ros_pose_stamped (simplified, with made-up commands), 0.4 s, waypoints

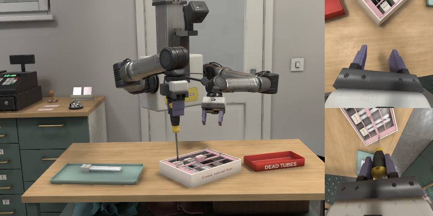R 657 -444 239, 0 0 -100, 97 -23 0, 31. L 482 -138 126, 41 -50 -76, -77 -64 1, 56. Base. Camera 1667 -1161 496, -82 54 -19, 55 83 -3
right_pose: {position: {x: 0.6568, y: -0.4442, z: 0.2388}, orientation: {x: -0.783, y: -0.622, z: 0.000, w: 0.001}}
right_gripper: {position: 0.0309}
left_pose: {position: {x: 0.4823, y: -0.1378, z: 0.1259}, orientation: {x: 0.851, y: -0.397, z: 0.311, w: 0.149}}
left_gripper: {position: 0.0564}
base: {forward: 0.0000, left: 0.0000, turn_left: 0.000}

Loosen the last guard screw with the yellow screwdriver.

right_pose: {position: {x: 0.6564, y: -0.4418, z: 0.2368}, orientation: {x: -0.972, y: -0.233, z: -0.001, w: 0.001}}
right_gripper: {position: 0.0214}
left_pose: {position: {x: 0.4826, y: -0.1377, z: 0.1260}, orientation: {x: 0.851, y: -0.397, z: 0.311, w: 0.149}}
base: {forward: -0.0001, left: 0.0000, turn_left: 0.000}
